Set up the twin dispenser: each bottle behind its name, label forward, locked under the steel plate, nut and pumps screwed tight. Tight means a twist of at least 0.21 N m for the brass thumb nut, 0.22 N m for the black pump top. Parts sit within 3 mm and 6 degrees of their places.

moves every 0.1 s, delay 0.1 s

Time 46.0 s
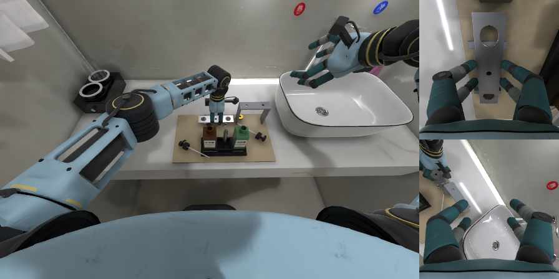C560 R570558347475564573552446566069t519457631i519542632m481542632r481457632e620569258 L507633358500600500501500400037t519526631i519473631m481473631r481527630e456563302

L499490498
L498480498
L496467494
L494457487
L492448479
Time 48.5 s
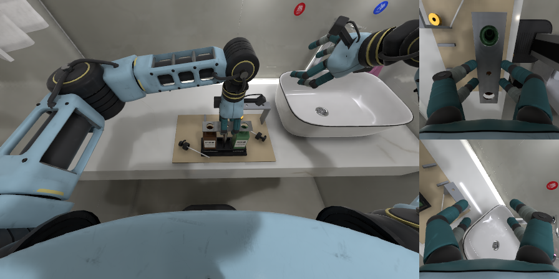C560 R570558347475564573552446566069t519457631i519542632m481542632r481457632e620569258 L515597321499600500501500400037t519526630i519473631m481473631r481526631e440548306

L499503499
L499503499
L499502499
hold
hold
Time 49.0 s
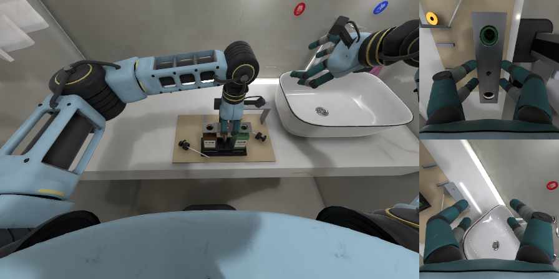C560 R570558347475564573552446566069t519457631i519542632m481542632r481457632e620569259 L515598321499600500501500400037t519526630i519473631m481473631r481526631e440548306

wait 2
L498500500
L498501500
L498503500500500501500
L499503499
L499503498
L499502499t500493499
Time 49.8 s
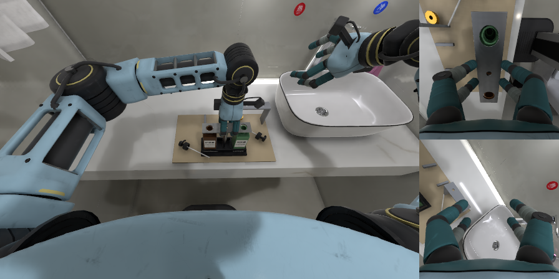C560 R570558347475564573552446566069t519457631i519542632m481542632r481457632e620569259 L514600321498600500501500400037t519526630i519473631m481475630r481525630e440549306

L499501499
hold
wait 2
L499499498
L499500498500501500500
L499500498500501501500
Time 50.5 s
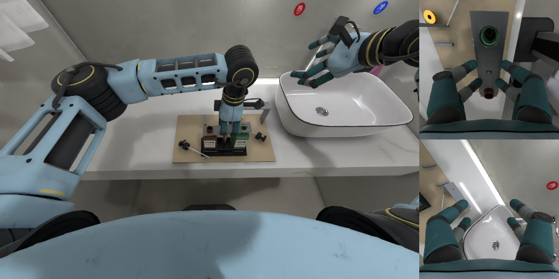C560 R570558347475564573552446566069t519457631i519542632m481542632r481457632e620569259 L514600321498600500501500400037t519526631i519473631m481480629r481520629e441549306

L500501499500500502500
L500501499500500502500
L500502499500500502500
L500502499500500503500
L500502499501500503500
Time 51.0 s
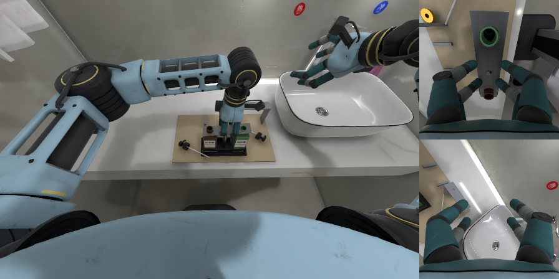C560 R570558347475564573552446566069t519457631i519542632m481542632r481457632e620569259 L515601321493600500501500400037t519526631i519473631m481480629r481520629e443549306

L500502499501500504500
L500503499500500504500
L500504499500500505500
L500504499500500505500
L501503498500500505500
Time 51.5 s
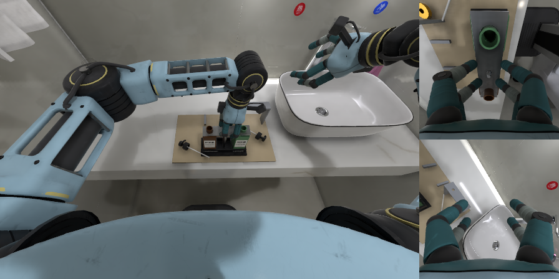C560 R570558347475564573552446566069t519457631i519542632m481542632r481457632e620569259 L515603321486599500501500400037t519526631i519473631m481480629r481520629e447549306

L500501499
hold
hold
R499499498498504506500t500501500 L499501499t500495499i500510498m500504499r500496499
R499499497496509513500t500505500i500493500m500493500r500506500 L499500499t500498500i500503500m500501500r500499500
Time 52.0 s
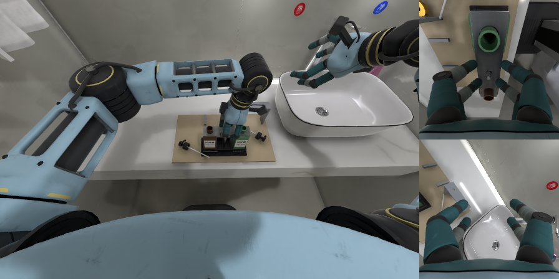C560 R570558347475564572554447566069t519457631i519542632m481542632r481457632e620569259 L515603321484599500501500400037t519526631i519473631m481480629r481520629e449548306

R499500495492516524500t500503500i500497500m500497500r500503500 L499493499t500501500i500499500m500499500r500501500
R498501494489522533500t500506499i500491499m500491499r500509499 L499484499t500503500i500497500m500497500r500503500
R498501491485527540500t500503500i500498500m500498500r500503500e490524500 L498470499502500499500t500505500i500495500m500494500r500506500e497480500
R497502488483530544500t500507500i500491499m500491499r500509499e487527500 L496459500504500497500t500506500i500495500m500489501r500511501e492472499
R497505485481531545500t500503500i500498500m500498500r500503500e486530497 L491450501508501493500i500496500m500490501r500510501
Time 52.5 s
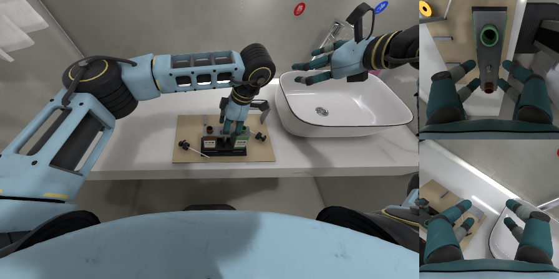C560 R569559343466562571591502542051t519466631i519533631m481533631r481466631e617577258 L514593321486599503501503400049t519532631i519468631m481472630r481527630e447543306

R496508483480531546500t500506500i500490499m500490499r500510499e484531494 L485445503512501488500r500508501
R495512481478530546500t500503500i500498500m500498500r500502500e481533491 L478444506516502485500m500496501
R495516481477530545500t500506500i500491499m500491499r500509499e478535489 L471446509518501483500r500503501
R495522480475529545500t500503500i500499500m500499500r500502500 L464451511519501482500
R496527480475529545500t500506499i500491499m500491499r500509499 L459457514520501482500m500499500
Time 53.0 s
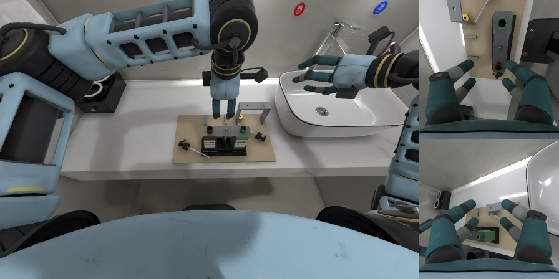C560 R568564336457558569576564494039t519472631i519526631m481526631r481474631e608593254 L506571325508596525502525403051t519534631i519466631m481467631r481534631e427533303

R496533480473528545500t500503500i500499500m500499500r500502500 L454463516520500481500
R496539480472528544500t500505499i500492499m500492499r500507499 L451469518520499480500
R496546481471527543500t500499501i500501501m500501501r500499501e455535463 L447476519520498479500
R496553482471526542500t500500501e450531459 L445482520520498479500
R496559484471524540500e448525458 L443488521517497481500
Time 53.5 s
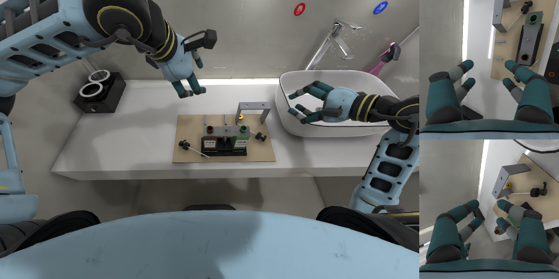C560 R566585327446552566500579439032t519475631i519523631m481523631r481477631e590609239 L483557336538574556517553417051t519534631i519466631m481466631r481534631e395539289

R496562486472522537500e451517460 L444493522513497484500
R498563489474520534500e455510465 L447499521506496489500
R499563491476518530500e460506472 L452503520501496493500
R500560493478515527500e467503480 L463507516498496495500
R500556494481512523500e474502487 L474509511498496497500
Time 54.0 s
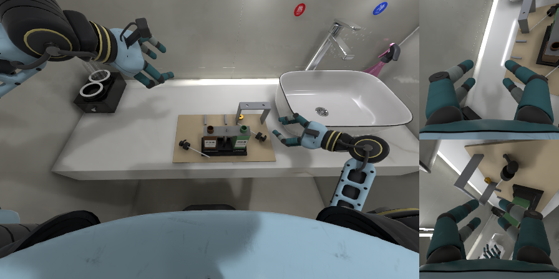C560 R566610324440548564452543423033t519476631i519524631m481524631r481476631e570614224 L463556344545564562529555422051t519534631i519466631m481466631r481534631e379546269

R500545496485509518500 L486507505
R500532497489507512500
R500517498494504506500
R500507498497502502500
R500502499
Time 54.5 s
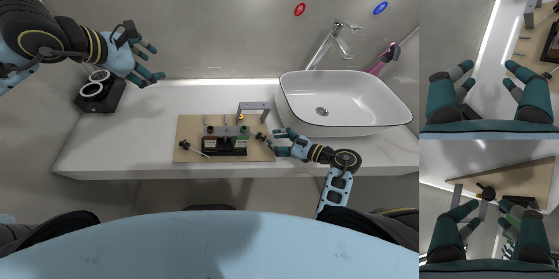C560 R565623323437546563439521424033t519476631i519524631m481524631r481476631e565614222 L459558346544564563532554422051t519534631i519466631m481466631r481534631e378546267

hold
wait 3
R501499499
R502499499 L502499499
hold
hold
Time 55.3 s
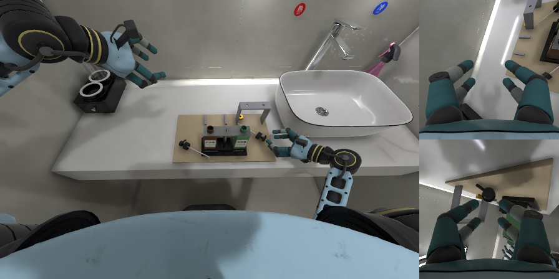C560 R566623323438546563439521424033t519476631i519524631m481524631r481476631e565614222 L460558346544564563532554422051t519534631i519466631m481466631r481534631e378546267

R501500500
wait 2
R496502503
R492504506
R487507511
R486508513500501500500
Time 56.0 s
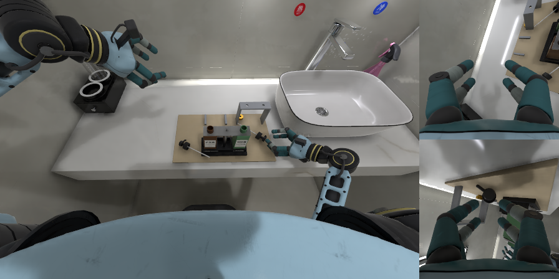C560 R563625325437546563439521424033t519476631i519524631m481524631r481476631e564615223 L460558346544564563532554422051t519534631i519466631m481466631r481534631e378546267

R486508513
R488507511
R490506509
R492506507t500506500i500495500m500495500r500505500
R495504505
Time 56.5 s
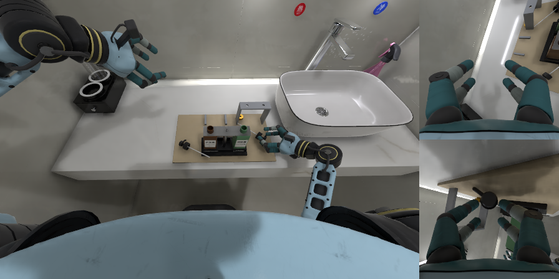C560 R558628330438546563438521424032t519476631i519524631m481524631r481476631e562615226 L460558346544564563532554422051t519534631i519466631m481466631r481534631e378546267

Rt500506500i500495500m500495500r500505500
Rt500506500i500495500m500495500r500505500
Rt500506500i500495500m500495500r500505500
Rt500506500i500494500m500495500r500505500
Rt500501500i500499500m500495500r500505500
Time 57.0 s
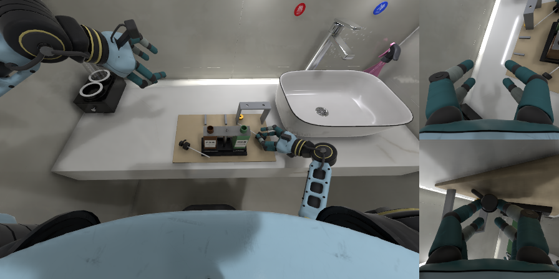C560 R557629331438546563438521424017t519485632i519518632m481516631r481484631e562615227 L460558346544564563532554422051t519534631i519466631m481466631r481534631e378546267

Rt500500499m500495500r500505500
R500498499m500495500r500505500
R500491499m500495500r500505500
R500481499501499499500m500495500r500505500e502500504
R501468500505495492500m500495500r500505500e510500508
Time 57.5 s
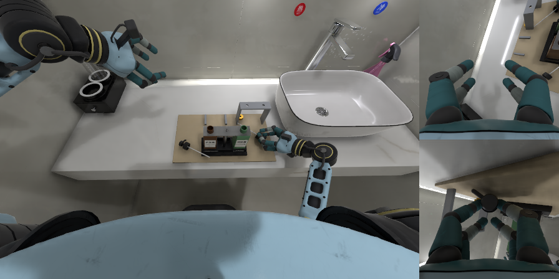C560 R557627331438546563438521424017t519485631i519518632m481509631r481491631e562615227 L460558346544564563532554422051t519534631i519466631m481466631r481534631e378546267

R501457502510489483500t500504499i500492498m500495498r500505498e521500513
R501449504517481472500t500509497i500486495m500490495r500510495e536498521
R500444505522474464500t500512495i500481492m500485491r500515491e547494529
R501445507525469460500i500482492m500486492r500514492e553489537
R501447508526466460500e554482543
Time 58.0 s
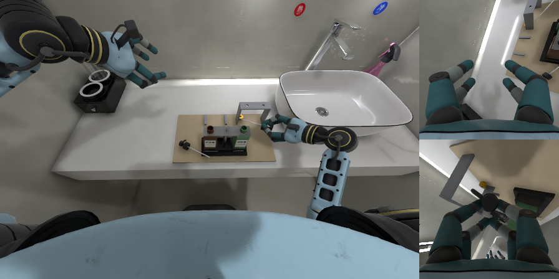C560 R558607332442556559472554421015t519485631i519516632m481506630r481495630e578614237 L460558346544564563532554422051t519534631i519466631m481466631r481534631e378546267

R501453510525465461500r500513493e552476546
R502457511524464461500e548470546
R502462512523462462500e542466545
R502466512521460463500e536462543
R502470513520459464500e530461540
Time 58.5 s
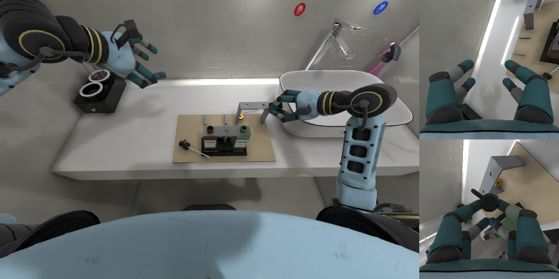C560 R558588337449569551551572453015t519485631i519516632m481506630r481495630e599601257 L460558346544564563532554422051t519534631i519466631m481466631r481534631e378546267

R503473514519458466500e525460537
R502477514519456467500e526455531
R502480514517455468500e521456528
R502483514516453469500e514459526
R502485515515453471500e507463525
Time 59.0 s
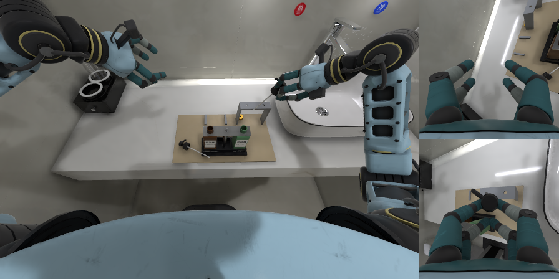C560 R559578343459582541591535521015t519485631i519516632m481506630r481495630e609581271 L460558346544564563532554422051t519534631i519466631m481466631r481534631e378546267

R503487520513457475500e501467525
R503488523510464479500e498469524
R503496520506478487500e498479516
R502505514
R501508507502497499500
